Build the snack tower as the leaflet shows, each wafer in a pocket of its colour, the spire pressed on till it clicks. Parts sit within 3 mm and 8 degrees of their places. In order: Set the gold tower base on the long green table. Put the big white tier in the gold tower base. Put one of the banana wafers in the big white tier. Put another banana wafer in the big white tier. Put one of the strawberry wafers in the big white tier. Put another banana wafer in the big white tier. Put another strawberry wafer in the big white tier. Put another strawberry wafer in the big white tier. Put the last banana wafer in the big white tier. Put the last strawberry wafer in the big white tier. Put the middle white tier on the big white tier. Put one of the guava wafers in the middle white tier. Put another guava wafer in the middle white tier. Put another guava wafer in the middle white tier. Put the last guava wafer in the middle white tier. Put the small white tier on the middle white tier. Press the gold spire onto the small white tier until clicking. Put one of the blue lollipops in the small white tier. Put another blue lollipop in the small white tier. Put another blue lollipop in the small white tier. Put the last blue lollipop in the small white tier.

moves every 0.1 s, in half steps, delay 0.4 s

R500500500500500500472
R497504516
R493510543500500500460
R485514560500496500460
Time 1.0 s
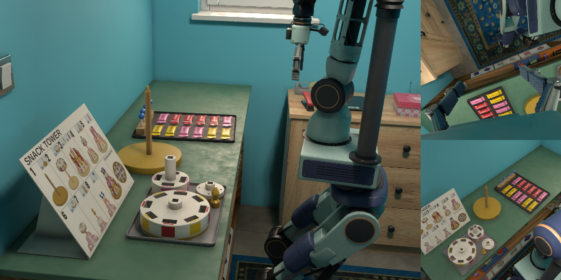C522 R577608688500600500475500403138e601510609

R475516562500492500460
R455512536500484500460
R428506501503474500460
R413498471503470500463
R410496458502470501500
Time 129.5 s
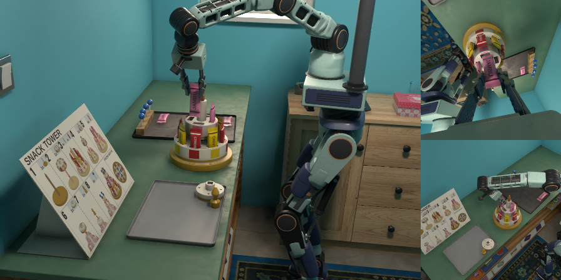C522 R486613646512583554403499523035e550540656

hold
R500506497
R500510497
R498516499
R498520499
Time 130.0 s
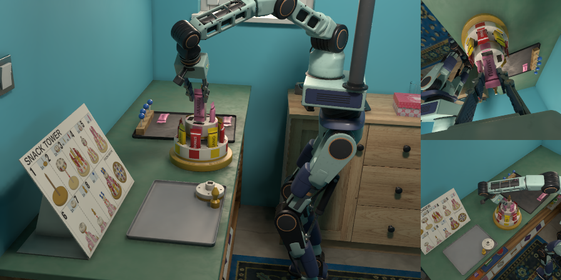C522 R488617648513582556403500523035e550540656

R500528500
R500534500
R500536500
R500536500
R500528500
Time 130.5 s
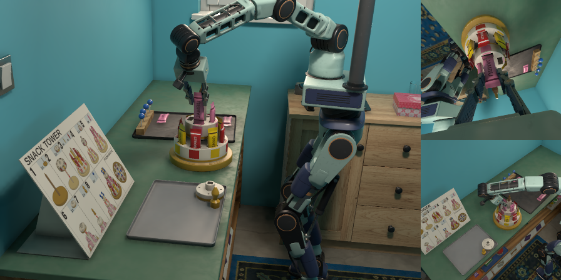C522 R487621647513582556403500523035e549542655

R500520500
R500510500
R500504500
R500502500
hold
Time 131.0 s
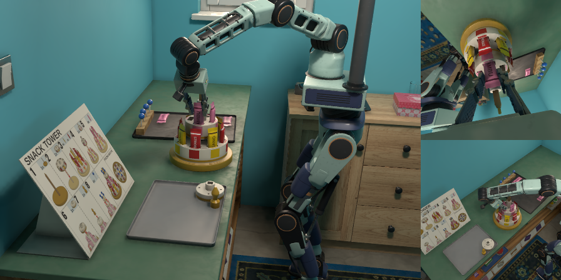C522 R487630647513582556403500523035e548546654

hold
R500502500500500500510
hold
hold
hold
R498486490
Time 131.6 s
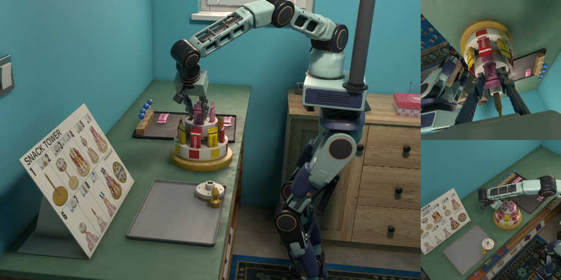C522 R487630647513582556403500523035e548546654

R493464477
R485446477496500502500
R468436495487500503500
R449438528481498505500
R432454568475498506500
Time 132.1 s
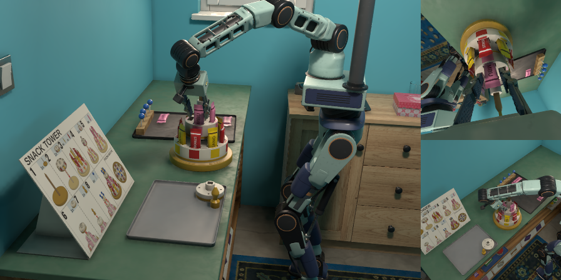C522 R487628646513582556403500523045e548547653

R428468599472498506500
R431478611469496506500
R441486612467496506500
R447494617465496508500
R459504618462496508500
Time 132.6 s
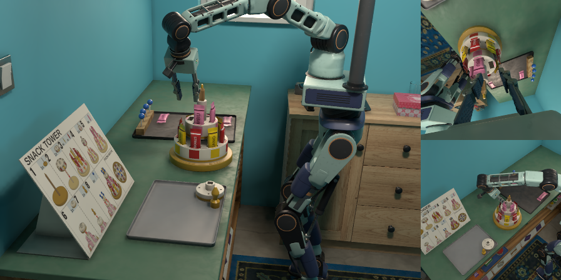C522 R474614654509590542402500522045e544534667

R473510620460496509500
R487518618460496509500
R500524611460496509500
R513532605460496509500
R527538604458496507500
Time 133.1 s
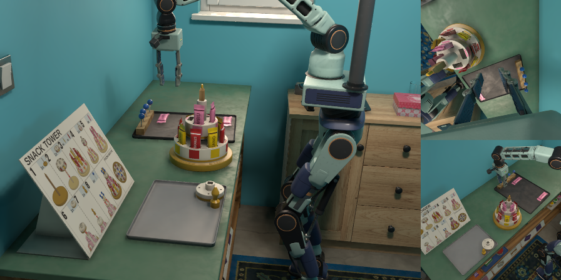C522 R460613686502599510402501518045e542519694

R541546602459496506500
R553552597461496504500
R565558591461496504500
R573560585462496505500
R581564581465496505500
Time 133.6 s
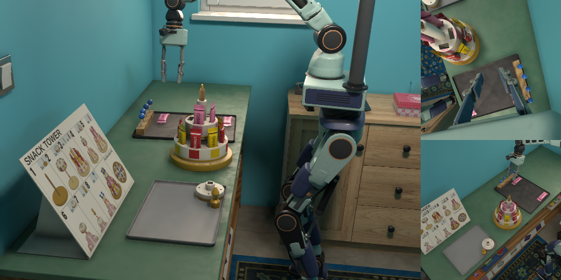C522 R464621716495596471401500515045e544515725

R586564575466496504500
R590564567468496502500
R594566565470496502500
R595566561472496503500
R597568558473496501500
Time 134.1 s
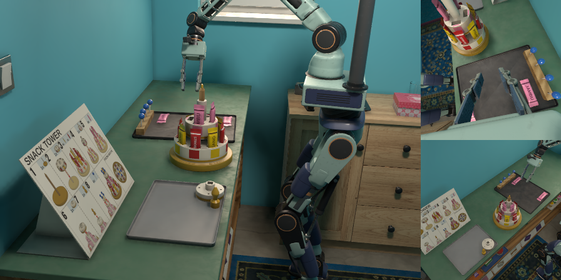C522 R483638739493579439401500511045e547526755

R591562550476496501500
R583556544476496501500
R557540531482498501500
R524518512
hold
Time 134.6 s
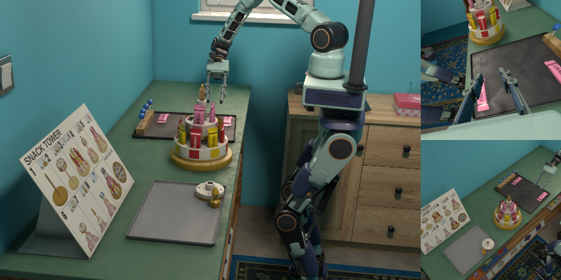C522 R509656756493559419400500508045e554547779

hold
hold
R497530503500500500495
R497558503
R499560502
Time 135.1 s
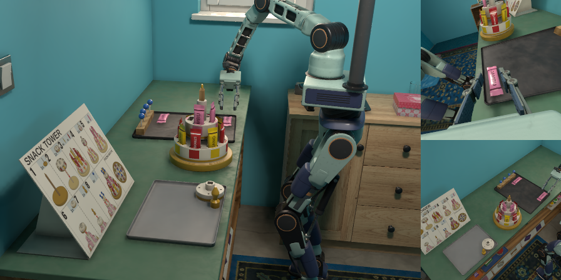C522 R519663761494550413400500507045e557555785

R500540500
R500520500
hold
R500500500
R500498500502500501492
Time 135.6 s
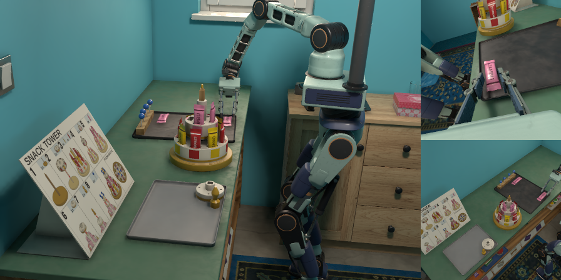C522 R519673762494549413400500507040e556566786

hold
R500500500
hold
hold
hold
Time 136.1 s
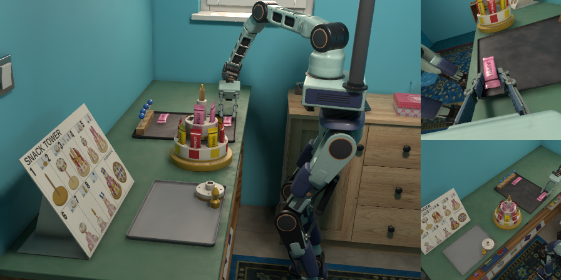C522 R519674762494550414400499507036e556566786

R500470497503492500500
R498440493508480499500
R492428478516456500500
R487430462522436502500
R483438451523426506500
R482444447522424508500
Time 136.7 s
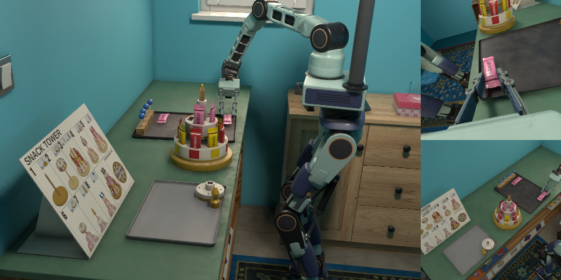C522 R519668761499553415400499500035e554559784

R479450447521424512500
R476452444520422516500
R477454443518422519500e486434406
R475454441515420523500
R475456441513420526500
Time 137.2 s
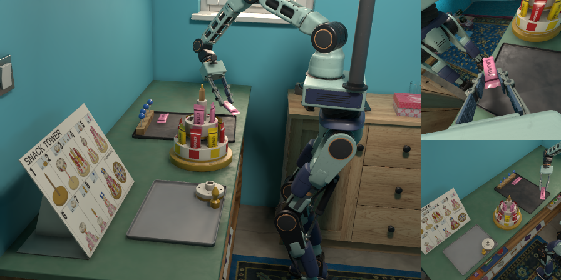C522 R514651749544571444422499438035e539541759

R474458440509420528500
R472460439503418528500
R471462441499420527500
R472464442493420528500
R474464440487420526500
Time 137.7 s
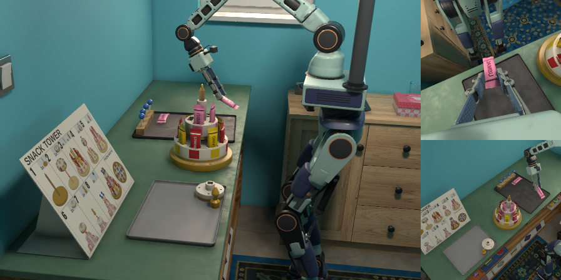C522 R507639733549587494488500401035e540522733

R472464439484420523500
R471466438482420522500
R472466436479420519500
R472466436475418516500
R472468436473418511500
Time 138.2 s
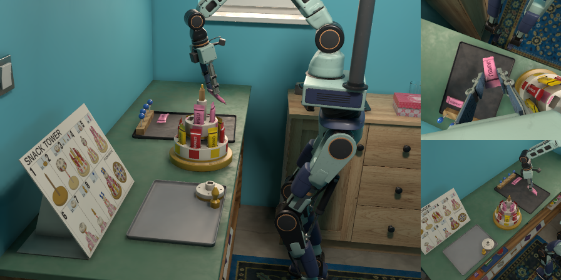C522 R499629716520597514562499421035e552507723

R472470436471420507500
R472470433470418502500
R473472432470418499500e466538552
R471474431471420495500
R471474431472420490500
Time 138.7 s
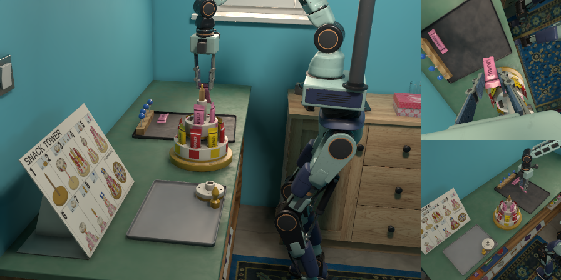C522 R491620698501600498599499488035e559503727

R471478428474418484500
R471482428478418482500
R474492433482424481500
R478500438487430482500
R485518452491442482500
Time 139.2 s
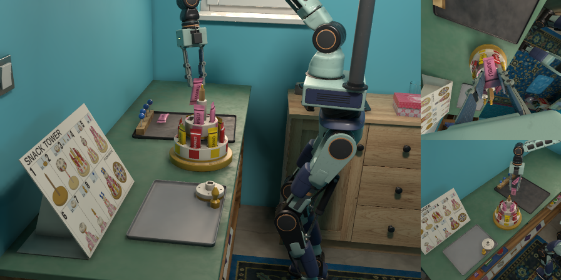C522 R484612679519596478578499562035e543519736

R491538470494454485500
R499536486498470490500
R501518496
hold
R500500500
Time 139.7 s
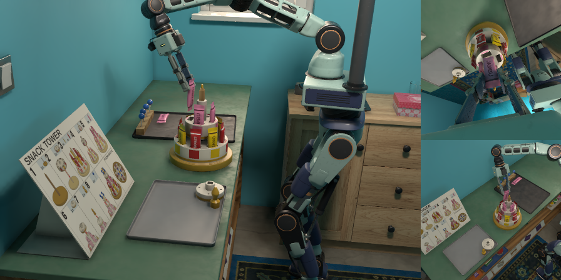C522 R478614664547587486528500596035e523547714

hold
R501506498501498498500
R501510498503498500500
R500516497502498501500
R500518497
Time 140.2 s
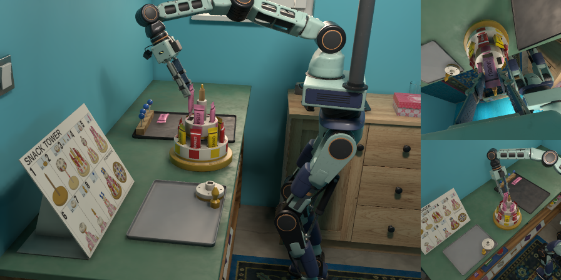C522 R478617664549587489523500597035e522550711

R501524498
R500534500
R500538500
R500536500
R499530502
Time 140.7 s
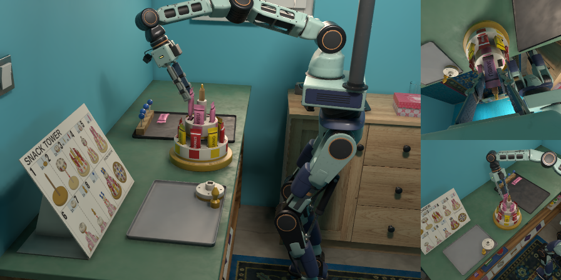C522 R478621663549587490522499598035e522552710

R499522502
R500514500
R501508498
hold
hold
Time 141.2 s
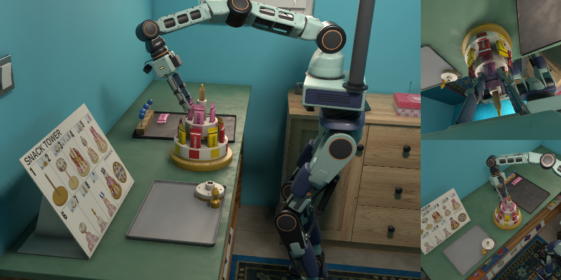C522 R478630664549587490522499598035e521556711

R498502499500500500510
hold
R500502500
hold
hold
hold
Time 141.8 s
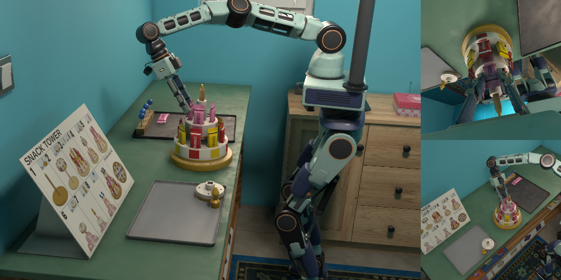C522 R478631663549587490522499598035e520556710

hold
hold
R497494500
R485474503
R472454509502502501500
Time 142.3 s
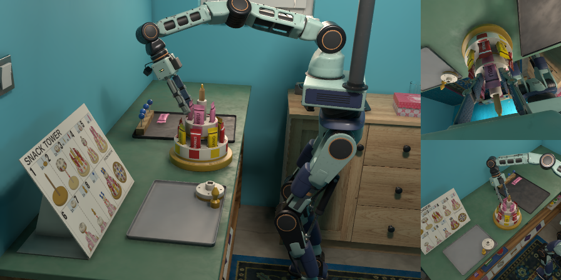C522 R478631663549587490522499598045e520556711

R461446523502510507500
R453454542505522517500
R448484577508536525500
R451518602513546531500
R457540614518552532500e539430608
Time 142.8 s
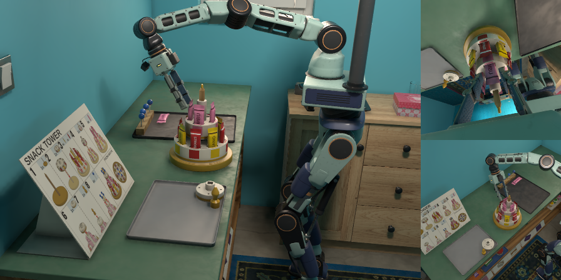C522 R474624665548587490524499597045e521556708

R464548615520552532500
R468556613525552530500
R472558608529554528500
R472560608533554526500
R473562610534552522500
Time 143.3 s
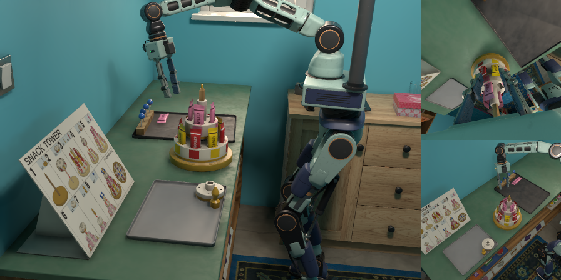C522 R461626689519598488560498580045e529539731

R476566606535552518500
R477568608537552515500
R479570606538550510500
R478568603538546507500
R482558589535540505500
